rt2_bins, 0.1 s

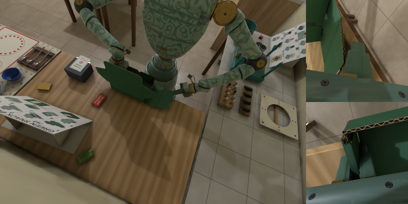R 387 -197 791, 0 0 -100, 1 100 0, 9. L 356 173 774, 31 -75 -59, -22 55 -81, 0. Base. Camera 886 160 1587, -45 -8 -89, -40 91 12

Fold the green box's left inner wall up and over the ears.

0 128 128 128 128 128 128 243 130 124 141 127 129 115 255 128 128 128
